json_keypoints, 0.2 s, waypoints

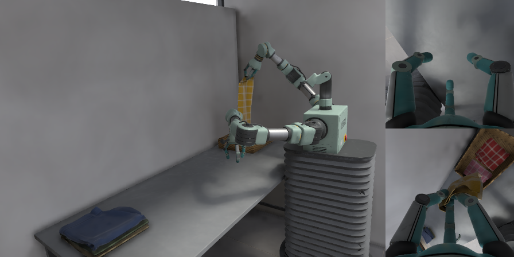R 608 -247 1340, 59 0 -81, -81 1 -59, 0, tips 0 -11 148, 4 4 148, -6 4 148. L 427 301 936, 0 0 -100, 98 18 0, 76, tips 0 46 147, 40 -23 147, -41 -23 147. Base. Camera -311 1635 1492, 59 -77 -24, -80 -59 -8
{"right": {"points": [536.8, -246.4, 1436.6, 615.7, -246.9, 1345.6, 599.5, -246.8, 1333.8], "thumb": [0.0, -10.8, 147.6], "index": [4.4, 3.9, 148.3], "middle": [-5.6, 3.5, 148.1]}, "left": {"points": [427.2, 301.4, 1056.4, 474.8, 309.6, 936.4, 379.8, 292.7, 936.4], "thumb": [0.0, 46.0, 146.7], "index": [40.1, -22.7, 146.9], "middle": [-40.6, -22.9, 147.1]}, "base": [0.0, 0.0, 0.000]}

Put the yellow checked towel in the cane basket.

{"right": {"points": [536.7, -246.5, 1436.2, 638.1, -247.1, 1361.9, 577.7, -247.0, 1317.4], "thumb": [0.0, 25.6, 120.2], "index": [-36.1, -20.3, 101.7], "middle": [34.0, -20.4, 102.7]}, "left": {"points": [427.2, 301.2, 1056.3, 475.4, 309.5, 936.4, 379.7, 292.8, 936.2], "thumb": [0.0, 46.1, 146.8], "index": [40.2, -22.7, 146.9], "middle": [-40.3, -22.9, 147.1]}, "base": [2.3, -4.6, 0.000]}
